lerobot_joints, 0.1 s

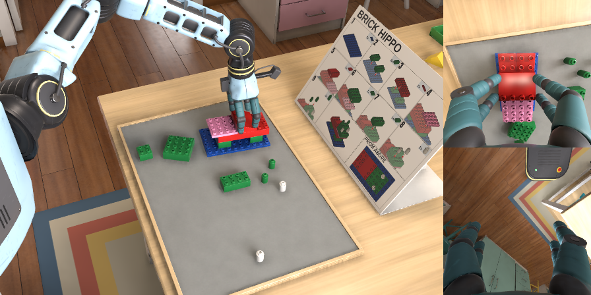R joints -14 132 28 98 132 -92 -66, 413 -321 347, 0 0 -100, 0 100 0, 112, tips 19 -66 131, 19 66 131, -19 66 131, -19 -66 131. L joints 25 109 -53 88 -72 61 -75, 319 624 80, 6 4 -100, 53 -85 0, 48, tips 19 32 129, 19 -32 130, -19 -40 131, -19 40 131. Torso joints 580. Base. Camera 584 -305 913, -23 68 -70, 94 33 0
{"right_j1.pos": -14.0, "right_j2.pos": 132.5, "right_j3.pos": 28.0, "right_j4.pos": 97.7, "right_j5.pos": 132.0, "right_j6.pos": -92.4, "right_j7.pos": -65.6, "right_grip.pos": 100, "right_thumb_x.pos": 18.6, "right_thumb_y.pos": -65.9, "right_thumb_z.pos": 131.2, "right_index_x.pos": 18.6, "right_index_y.pos": 65.7, "right_index_z.pos": 131.2, "right_middle_x.pos": -18.6, "right_middle_y.pos": 65.7, "right_middle_z.pos": 131.2, "right_ring_x.pos": -18.6, "right_ring_y.pos": -65.7, "right_ring_z.pos": 131.2, "left_j1.pos": 24.6, "left_j2.pos": 108.5, "left_j3.pos": -52.6, "left_j4.pos": 88.4, "left_j5.pos": -72.0, "left_j6.pos": 61.3, "left_j7.pos": -75.3, "left_grip.pos": 43, "left_thumb_x.pos": 18.9, "left_thumb_y.pos": 31.6, "left_thumb_z.pos": 129.3, "left_index_x.pos": 18.6, "left_index_y.pos": -32.5, "left_index_z.pos": 130.0, "left_middle_x.pos": -18.6, "left_middle_y.pos": -40.1, "left_middle_z.pos": 130.8, "left_ring_x.pos": -18.6, "left_ring_y.pos": 39.9, "left_ring_z.pos": 131.0, "t1.pos": 580.3, "forward.pos": 0.0, "left.pos": 0.0, "turn_left.pos": 0.0}

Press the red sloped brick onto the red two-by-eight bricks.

{"right_j1.pos": -13.9, "right_j2.pos": 132.4, "right_j3.pos": 28.0, "right_j4.pos": 97.7, "right_j5.pos": 132.0, "right_j6.pos": -92.4, "right_j7.pos": -65.6, "right_grip.pos": 100, "right_thumb_x.pos": 18.6, "right_thumb_y.pos": -65.8, "right_thumb_z.pos": 131.2, "right_index_x.pos": 18.6, "right_index_y.pos": 65.7, "right_index_z.pos": 131.2, "right_middle_x.pos": -18.6, "right_middle_y.pos": 65.7, "right_middle_z.pos": 131.2, "right_ring_x.pos": -18.6, "right_ring_y.pos": -65.7, "right_ring_z.pos": 131.2, "left_j1.pos": 28.2, "left_j2.pos": 116.9, "left_j3.pos": -56.8, "left_j4.pos": 97.3, "left_j5.pos": -68.4, "left_j6.pos": 60.2, "left_j7.pos": -77.9, "left_grip.pos": 68, "left_thumb_x.pos": 18.9, "left_thumb_y.pos": 45.6, "left_thumb_z.pos": 130.3, "left_index_x.pos": 18.6, "left_index_y.pos": -46.7, "left_index_z.pos": 131.0, "left_middle_x.pos": -18.6, "left_middle_y.pos": -50.1, "left_middle_z.pos": 130.8, "left_ring_x.pos": -18.6, "left_ring_y.pos": 50.8, "left_ring_z.pos": 131.0, "t1.pos": 579.8, "forward.pos": 0.0, "left.pos": 0.0, "turn_left.pos": 0.0}
